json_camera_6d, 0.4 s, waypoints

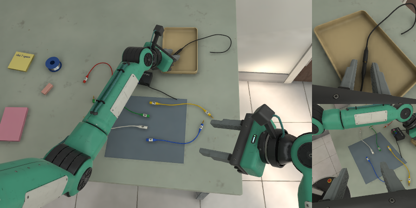R 122 75 582, -69 -3 72, 42 -84 36, 60. L 62 -178 961, 56 -21 80, 70 63 -33, 26. Camera 820, -6 -42 -91
{"right": {"position": [0.122, 0.075, 0.582], "rotation": [-0.593, -0.548, -0.590, 0.415, -0.836, 0.359], "gripper": 0.060}, "left": {"position": [0.062, -0.178, 0.961], "rotation": [0.435, -0.749, -0.499, 0.704, 0.629, -0.331], "gripper": 0.026}}

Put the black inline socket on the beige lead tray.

{"right": {"position": [0.122, 0.074, 0.582], "rotation": [-0.592, -0.548, -0.590, 0.415, -0.836, 0.360], "gripper": 0.060}, "left": {"position": [0.058, -0.180, 0.949], "rotation": [0.441, -0.751, -0.491, 0.703, 0.629, -0.331], "gripper": 0.034}}
